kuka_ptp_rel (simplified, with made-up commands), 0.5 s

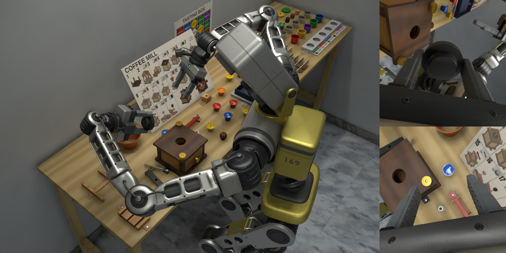R joints 124 57 -109 125 -77 56 15, 408 -118 233, 33 43 -84, 79 -61 -1, 68. L joints 71 38 -53 79 -48 97 25, 434 105 245, -44 -77 -47, -15 -46 88, 55. Torso joints 321. Base. Camera -89 894 1140, 30 -65 -70, -91 -41 0

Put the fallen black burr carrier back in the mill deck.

R: PTP_REL {A1 2.45, A2 9.84, A3 11.26, A4 1.24, A5 11.53, A6 -14.82, A7 -10.77}
L: PTP_REL {A1 -4.79, A2 -11.42, A3 9.68, A4 -0.71, A5 18.40, A6 -14.43, A7 2.50}
L: GRIP(44.6)
SET_torso({t1 -1.3})
